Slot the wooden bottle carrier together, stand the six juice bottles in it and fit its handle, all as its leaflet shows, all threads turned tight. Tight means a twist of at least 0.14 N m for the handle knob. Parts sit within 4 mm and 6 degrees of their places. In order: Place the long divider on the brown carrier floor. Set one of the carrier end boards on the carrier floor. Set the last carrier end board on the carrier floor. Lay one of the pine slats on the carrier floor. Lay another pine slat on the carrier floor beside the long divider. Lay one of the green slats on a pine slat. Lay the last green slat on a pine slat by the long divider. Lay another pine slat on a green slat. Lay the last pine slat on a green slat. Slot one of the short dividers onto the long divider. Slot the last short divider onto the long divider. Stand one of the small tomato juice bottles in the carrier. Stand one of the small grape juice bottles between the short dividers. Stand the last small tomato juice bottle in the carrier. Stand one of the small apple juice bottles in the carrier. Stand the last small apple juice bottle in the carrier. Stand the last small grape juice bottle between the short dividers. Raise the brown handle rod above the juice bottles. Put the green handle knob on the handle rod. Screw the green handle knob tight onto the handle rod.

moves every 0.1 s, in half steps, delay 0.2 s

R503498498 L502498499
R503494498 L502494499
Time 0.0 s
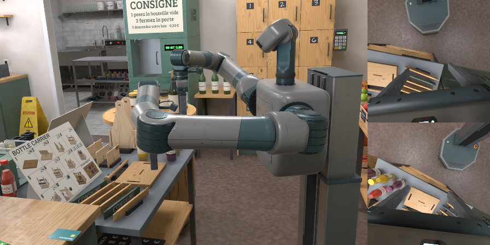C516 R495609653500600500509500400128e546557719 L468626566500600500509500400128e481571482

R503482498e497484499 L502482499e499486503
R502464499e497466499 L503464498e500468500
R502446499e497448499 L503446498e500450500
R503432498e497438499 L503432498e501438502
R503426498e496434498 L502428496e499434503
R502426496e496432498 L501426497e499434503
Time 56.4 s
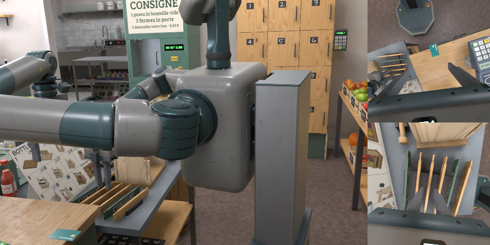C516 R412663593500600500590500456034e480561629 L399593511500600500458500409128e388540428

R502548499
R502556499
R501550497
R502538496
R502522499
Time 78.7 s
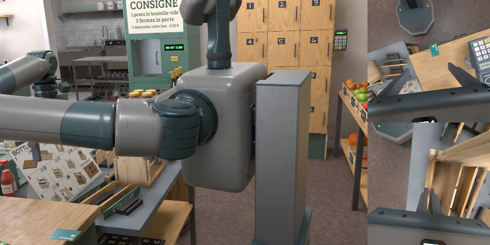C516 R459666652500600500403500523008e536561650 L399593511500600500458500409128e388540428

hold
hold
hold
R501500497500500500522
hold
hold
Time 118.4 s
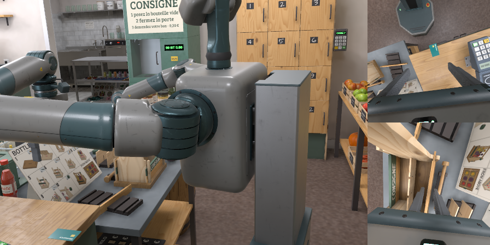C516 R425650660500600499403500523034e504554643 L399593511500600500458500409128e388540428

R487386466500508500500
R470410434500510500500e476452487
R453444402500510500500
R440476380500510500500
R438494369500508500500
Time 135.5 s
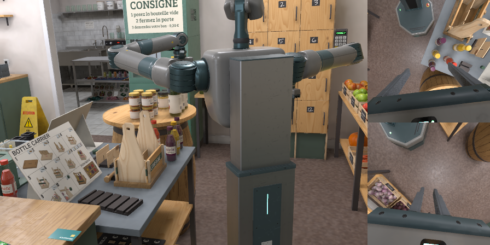C516 R646645759500600500455500589030e702550699 L495593730499600499404499473128e424540685

hold
hold
hold
hold
hold
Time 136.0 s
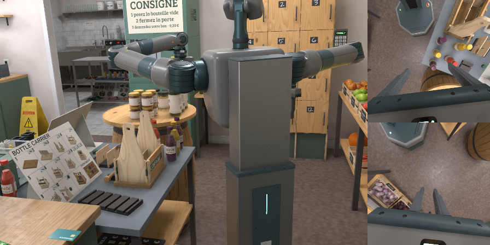C516 R645645758500600500455500589030e701550700 L494593730500600500404500473128e424540685

hold
hold
hold
hold
hold
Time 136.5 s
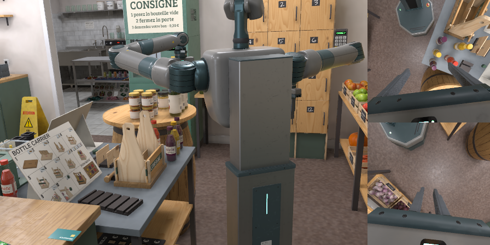C516 R645644758500600500455500589030e701550700 L494593730500600500404500473128e424540685

hold
L482502490499490498460
L464506482497480499460
L441510472496468498460
L426512463495460499460
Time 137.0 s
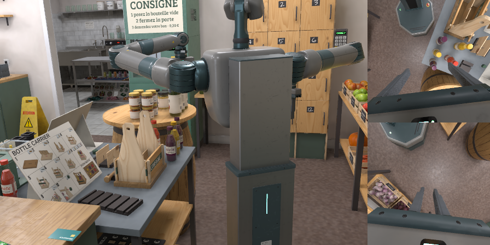C516 R645645758500600500455500589030e701550700 L494593729500600499404500471102e422540683

L417514459493454497460
L413516459493450497488
L413516459492450495500
L413516459494450494500
L413516459494450494500e443516417
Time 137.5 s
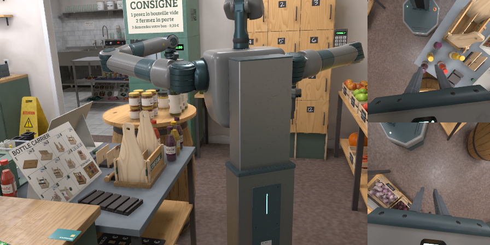C516 R645645758500600500455500589030e702550700 L479596723503600496416500445040e411544671

L413516459494450494500e447514415
L413516459494450494500e450514413
L413518459494450494500e456514415
L413518459494450494500
L413516459496450493500
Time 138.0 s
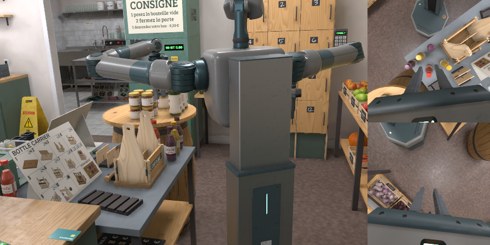C516 R645645758500600500455500589030e701550700 L462600715509599494440501420040e401547654

L414516461497450495500
L414516461499450494500
L415516463499450494500
L415516463498450492500
L415516463498450492500
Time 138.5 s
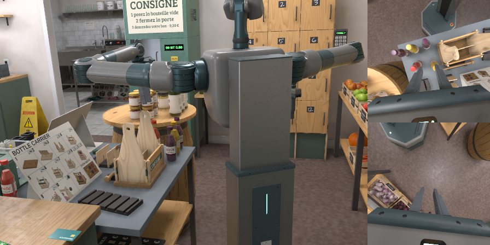C516 R645644758500600500455500589030e701550700 L445603708515599496470500405040e394550635

L415516463499450494500
L413514464500450493500
L413516464500450493500
L412516462500450493500
L413516464503450493500
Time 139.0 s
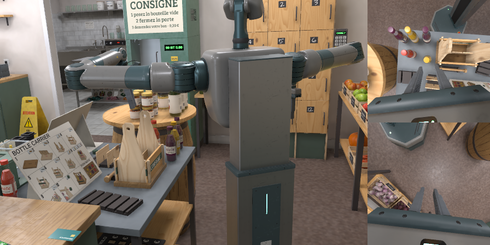C516 R645644758500600500455500589030e701550700 L428606701521598501504500400040e390553618

L417518466503450493500
L420522468503448493500
L429530470503450493500
L436536475503450493500
L445546479504450495500
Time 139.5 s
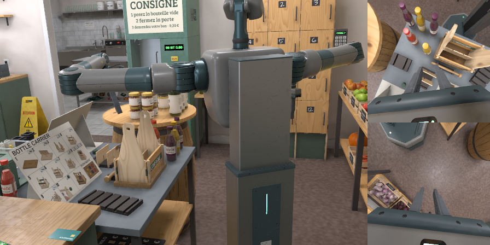C516 R645644758500600500455500589030e701550700 L412611695524596510538500407040e390555602

L453552484504450495500
L461562486504450495500
L469568491506450494500
L480578493506450494500
L487584498507450496500
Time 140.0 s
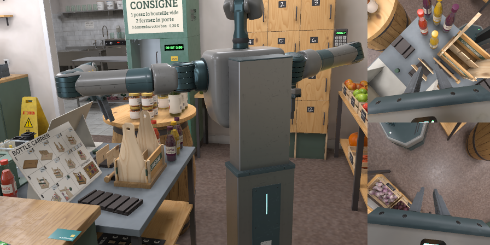C516 R645644758500600500455500589030e701550700 L401621691523595520567500425040e391556592

L493590500507450496500
L495590503508448498500
L497594502508448498500
L497592502508452498500
L497584499508464498500
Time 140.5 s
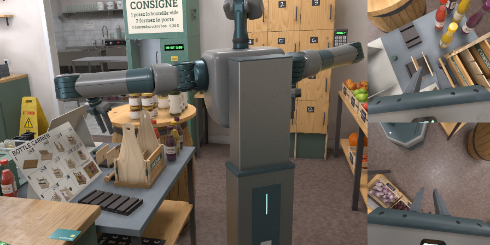C516 R645644758500600500455500589030e701550700 L399638692517593531588500453040e392557587

L499568498506476499500
L501544497
hold
L502508499
hold
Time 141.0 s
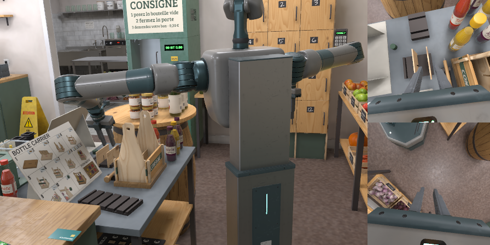C516 R645644758500600500455500589030e701550700 L398652692511592538596500472040e392559587

hold
hold
hold
L501498497
hold
hold
L502498499
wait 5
L502512496
L502530496
